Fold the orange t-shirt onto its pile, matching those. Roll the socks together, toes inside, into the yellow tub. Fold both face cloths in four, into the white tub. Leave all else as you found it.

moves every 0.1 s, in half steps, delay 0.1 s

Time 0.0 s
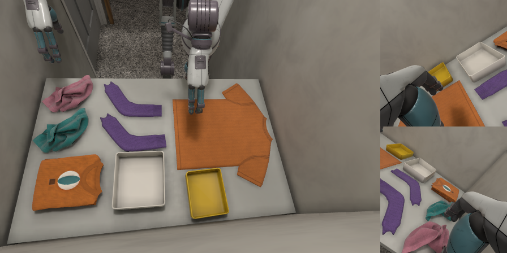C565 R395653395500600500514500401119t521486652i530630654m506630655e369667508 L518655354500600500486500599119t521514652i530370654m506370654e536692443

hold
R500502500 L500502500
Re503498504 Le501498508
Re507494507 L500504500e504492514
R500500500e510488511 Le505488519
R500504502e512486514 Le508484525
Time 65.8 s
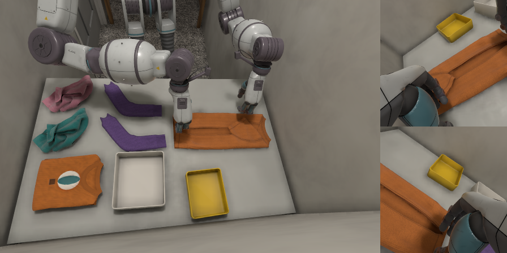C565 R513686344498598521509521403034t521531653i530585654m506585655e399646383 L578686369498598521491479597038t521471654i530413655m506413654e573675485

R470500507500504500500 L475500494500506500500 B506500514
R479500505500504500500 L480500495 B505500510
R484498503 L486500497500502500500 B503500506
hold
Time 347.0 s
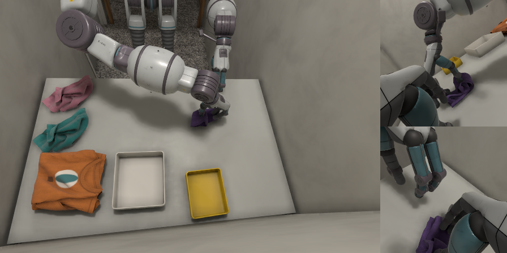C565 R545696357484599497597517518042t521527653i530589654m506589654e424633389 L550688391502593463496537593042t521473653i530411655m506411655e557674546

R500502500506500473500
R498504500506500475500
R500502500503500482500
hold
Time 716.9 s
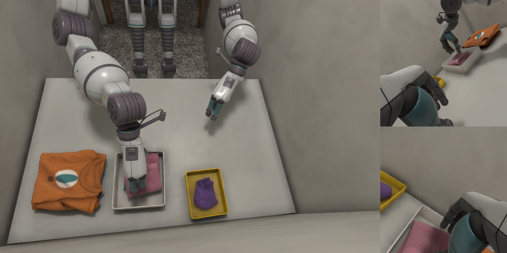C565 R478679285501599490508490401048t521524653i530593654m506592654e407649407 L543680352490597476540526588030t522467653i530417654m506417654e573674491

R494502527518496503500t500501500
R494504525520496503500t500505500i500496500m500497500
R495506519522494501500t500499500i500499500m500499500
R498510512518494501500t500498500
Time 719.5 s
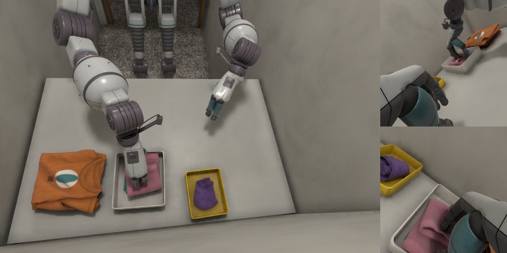C565 R477692293498599510514510402044t521525653i529590654m506590654e408649406 L543680352490597476540526588030t522467653i530417654m506417654e573674491

R502502486
R500504484
R500504484
R502504488i500502500
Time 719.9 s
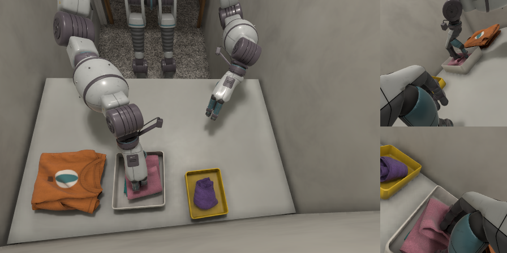C565 R477692290499599510514510402044t521525653i530590655m506590654e409647405 L543680352490597476540526588030t522467653i530417654m506417654e573674491

R503502490m500502501
hold
R500502498
Ri500502500
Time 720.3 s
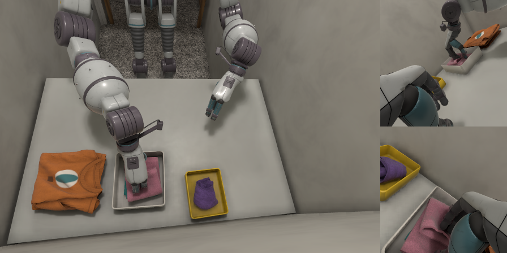C565 R477692289498599510514510402045t521525653i530590655m506591654e410646404 L543680352490597476540526588030t522467653i530417654m506417654e573674491

hold
Ri500502500m499501501
hold
Ri500502500
hold
R500504500498500500500m500502500
R500506502492500499500i500502501
R499508504488500498500
R499508504486500498500
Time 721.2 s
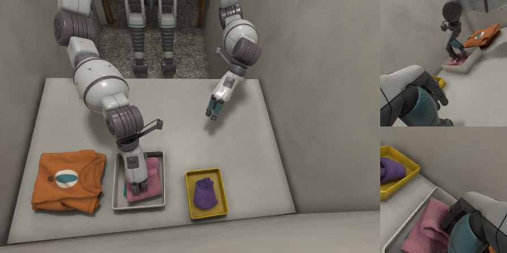C565 R477693288499600509514509401045t521525653i530591654m506591655e409647405 L543680352490597476540526588030t522467653i530417654m506417654e573674491

R499508504484500498500
R499508504484500498500
R499510504488500498500
Ri501501500
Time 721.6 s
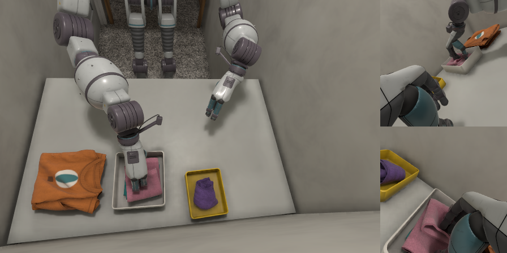C565 R477693289500600498514498401046t521525653i530591655m506591655e406652410 L543680352490597476540526588030t522467653i530417654m506417654e573674491

hold
Rm500500501
R500504500m500500501
R500504498t500503500i500496500m500497500
R501504496498498500500t500505500i500494500m500494500
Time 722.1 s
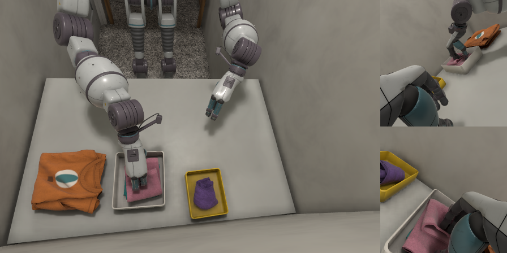C565 R477694289501600494514494401045t521525653i530591655m506591655e405653411 L543680352490597476540526588030t522467653i530417654m506417654e573674491

R501504492i500494500
R501504492498500500500t500504500i500494500m500494500
R501502492498500500500t500504500
R501504494498500500500i500497499m500498499
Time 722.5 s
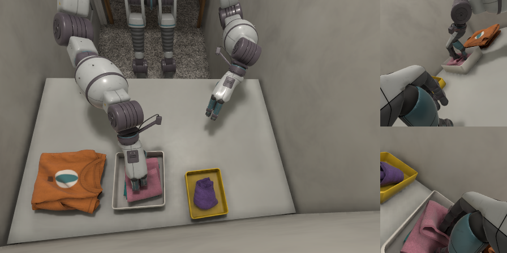C565 R478694288501600492515492401035t521530653i530585655m506585655e405653410 L543680352490597476540526588030t522467653i530417654m506417654e573674491

R501504492498500500500t501513497i500491497m500495498
R501504490496500499500t501518496i500488497m500494498
Rt501511497i500492498m500496499
Rt500503500i500497500m500499501
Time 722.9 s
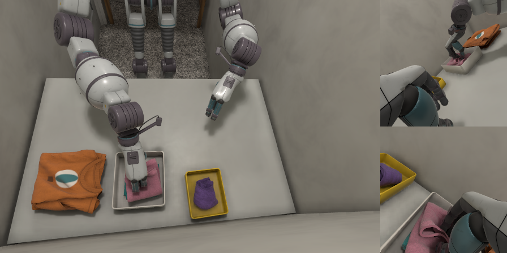C565 R478694286501600490515490402017t522540651i530576653m506579653e406652410 L543680352490597476540526588030t522467653i530417654m506417654e573674491

R502504500t500498501i500500501
Rt500497501i500501501
Rt500497501m500500501
hold
R500504500t500497501
Ri500501501
hold
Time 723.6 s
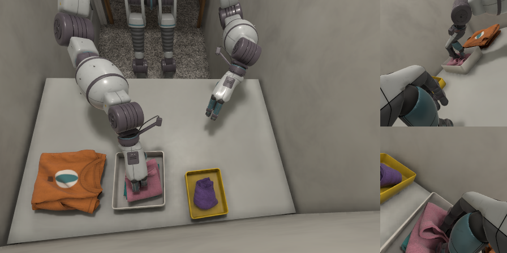C565 R478694285502599490515490402016t522539652i530575653m506577654e406652410 L543680352490597476540526588030t522467653i530417654m506417654e573674491

hold
R500504498506500501500
R501502496512500502500
R501500494518500503500
R501500494522500503500
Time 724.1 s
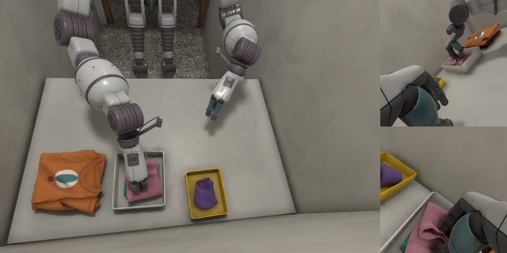C565 R478693285501600495515495401017t522538653i530575654m506577654e407651409 L543679352490597476540526588030t522467653i530417654m506417654e573674491

R501498494528500504500
R501498494530500504500
R501498494528500504500
R501500494524500504500
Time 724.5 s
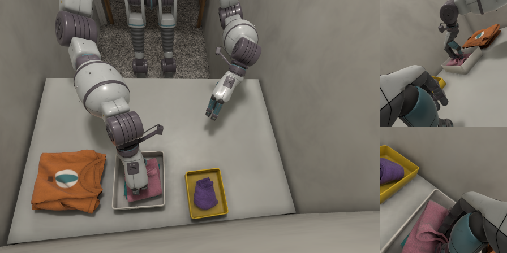C565 R478693285498599511515511402018t522538653i530575654m506577654e413644402 L543680352490597476540526588030t522467653i530417654m506417654e573674491

R501498496520500503500
R500498498514500502500
R500500500508500501500
R500502500
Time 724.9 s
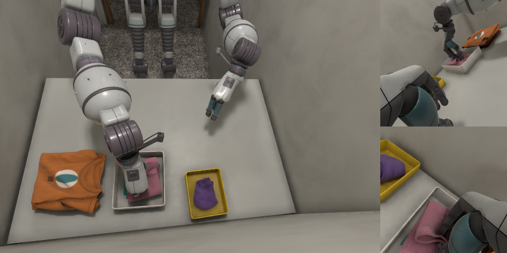C565 R478692285496597525514525404018t522538653i530575654m506577654e419637396 L543680352490597476540526588030t522467653i530417654m506417654e573674491

hold
hold
R500502498498500500500t500501500i500499500m500499500
R501502496496500499500t500509498i500494498m500496499
R501502496494500499500t501518495i500489496m500494498
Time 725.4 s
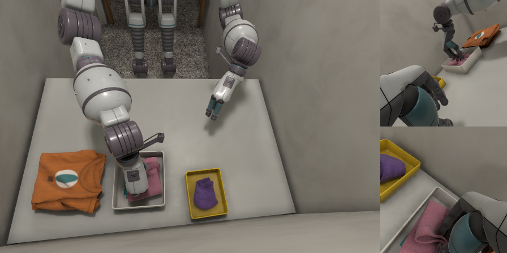C565 R478692284496597525515525404017t522538653i530574654m506576654e420636395 L543680352490597476540526588030t522467653i530417654m506417654e573674491

R501502496t502524492i500486495m500492497
R500502498496500499500i500489496m500494498
R500502498496500499500t502517494i499488496m500495499
R500502498496500499500
